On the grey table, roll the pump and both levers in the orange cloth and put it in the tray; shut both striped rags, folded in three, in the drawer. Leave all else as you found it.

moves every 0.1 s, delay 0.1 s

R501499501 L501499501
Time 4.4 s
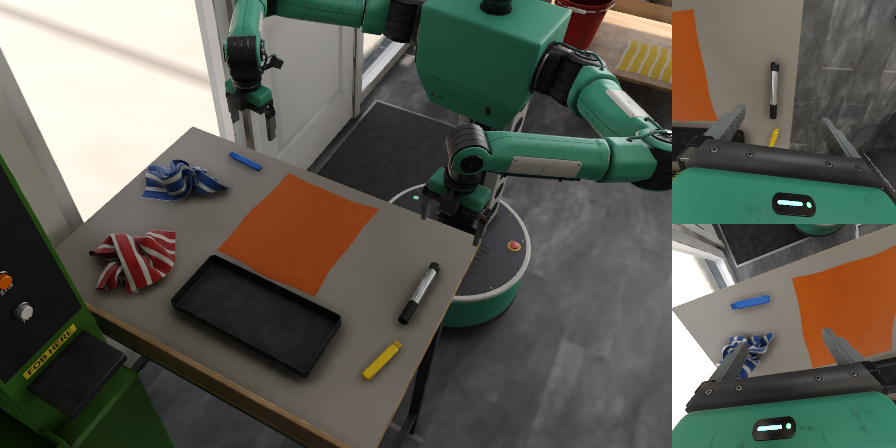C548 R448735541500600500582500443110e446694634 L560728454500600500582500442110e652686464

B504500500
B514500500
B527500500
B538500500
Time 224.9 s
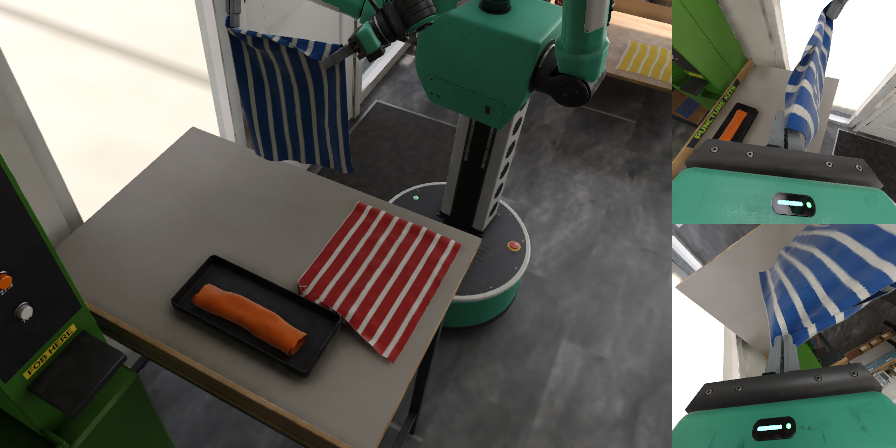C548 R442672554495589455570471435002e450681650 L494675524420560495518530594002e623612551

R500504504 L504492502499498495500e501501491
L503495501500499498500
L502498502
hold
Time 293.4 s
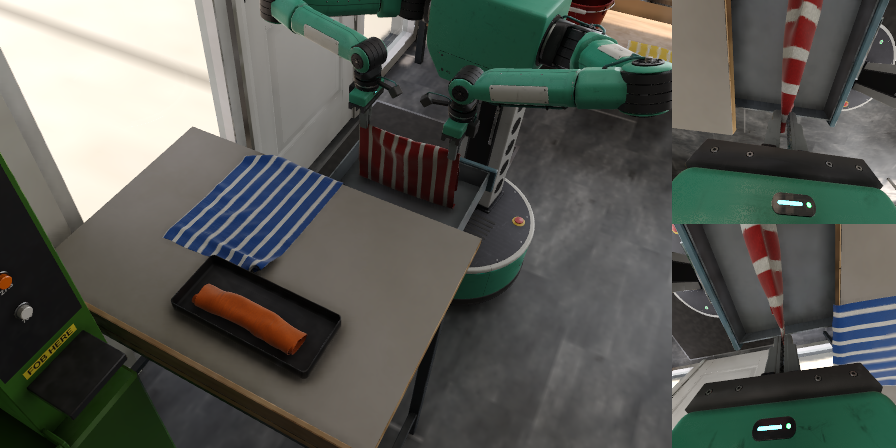C548 R518757569500600500451500413003e458704639 L575757539500600500549500587010e653673498

R491519483 L492519484
R492517484 L492517485e494510497
R492515484 L492516485e494509497
R491515483 L492515483e494510497
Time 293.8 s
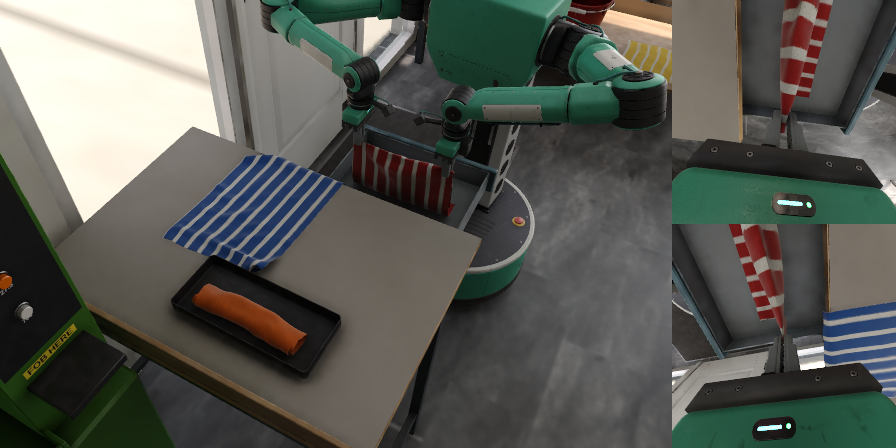C548 R514765561500600500451500413003e459708636 L571765532500600500548500587010e650678497

R491515483 L492515483
R491515484 L492515484
R491514484499499501500 L491515483499500501500
R491514483498500501500 L491515482498500501500
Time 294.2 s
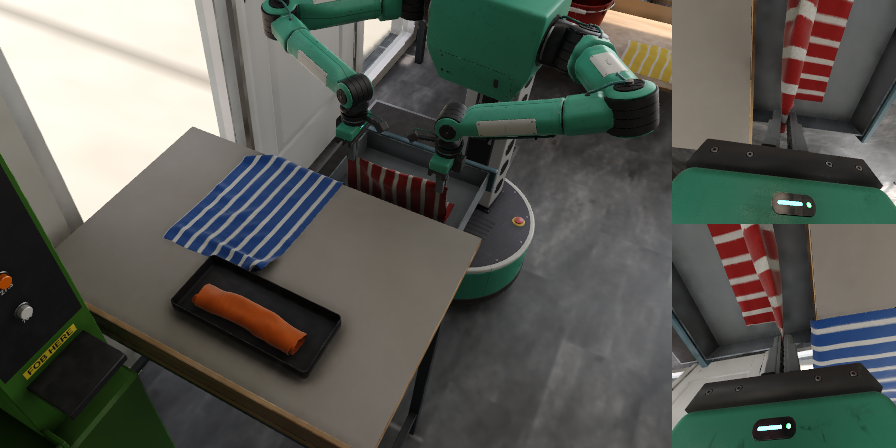C548 R510771554500600500451500413003e460711633 L568771525500600500548500587010e648681496

R493514485497500501500 L492514485498500501500
R494513488497500502500 L494513489497500502500
R497513493496500502500 L496513493496500503500
R499512498496500502500 L499513497496500503500
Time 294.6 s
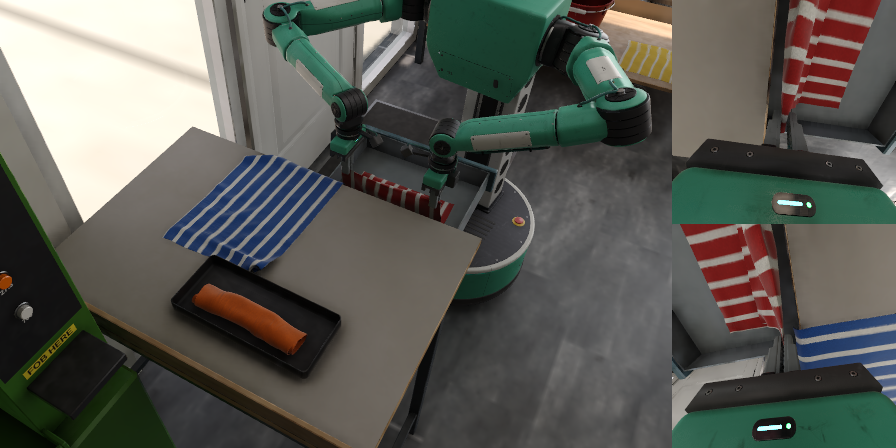C548 R507778547498600497452496413003e461715630 L564778518498600496548504587010e646686495

R500511500496500502500 L500511500496500502500
R500508500496500503500 L500508501496500502500
R500504500497500502500e500500500
R501501501e500498499 L501501501e499499500
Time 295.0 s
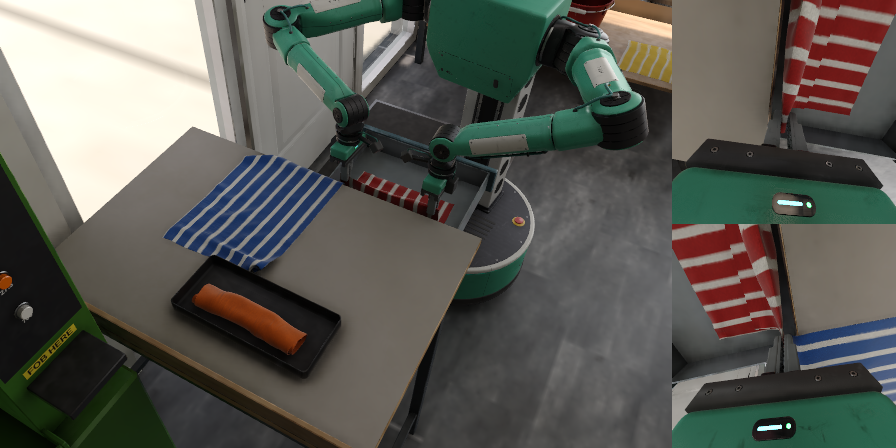C548 R506783547495600492452490413003e461716631 L563783518495600491548510587010e645687495

R501499501 L501499500e497498501
hold
hold
hold
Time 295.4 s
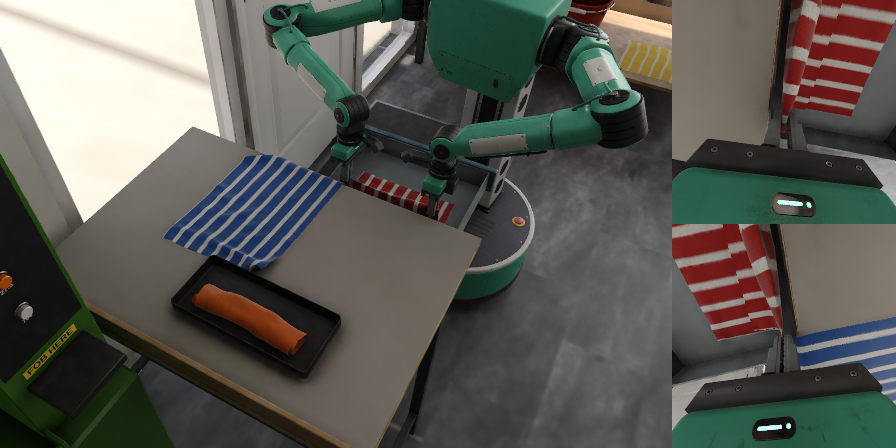C548 R506783547495599491452489413003e461716631 L563783518495599491548510587010e644686495

hold
R502487503 L502488502
R504475507501500499500 L503475504501500500500
R506463510 L504463506501500499500
R507458511502500499500 L505457507502500499500
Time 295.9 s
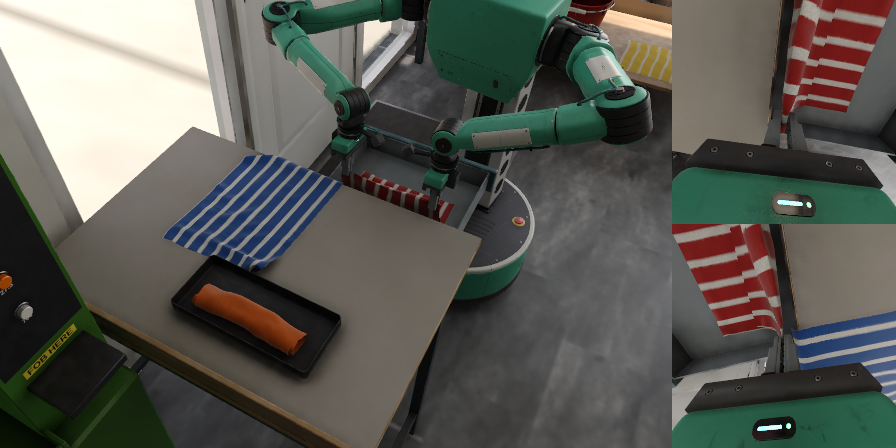C548 R508774549496600492452491413003e460712632 L564774519495600492548509587010e647682496

R506454509 L505454507e511478506
R506453508 L505453506501500499500e510477507
R505453506 L504452505e510478508
R504452503 L503452503499500500500e511479508
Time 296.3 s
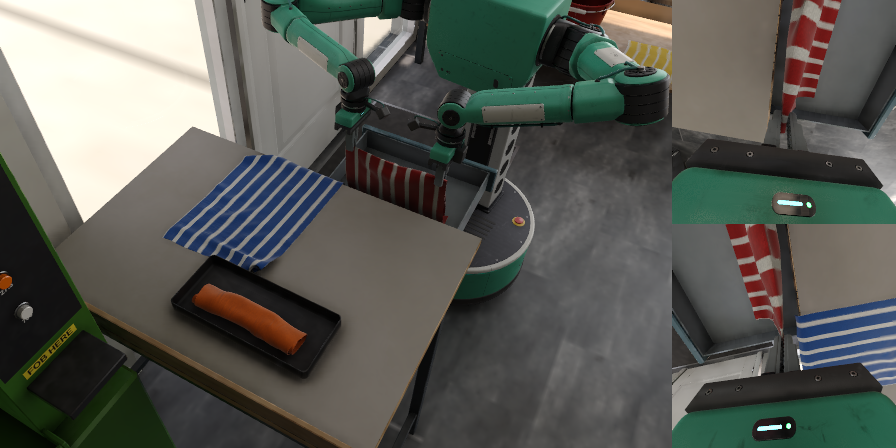C548 R510754552496600493452492413003e460702634 L566754521496600493548508587010e653672499

R504451502498500501500 L504451502498500501500e512479509
R505450501496500502500 L505450501497500502500e514479509
R505452500496500503500 L506452500495500502500e514479510
R506455498496500503500 L506455498495500503500
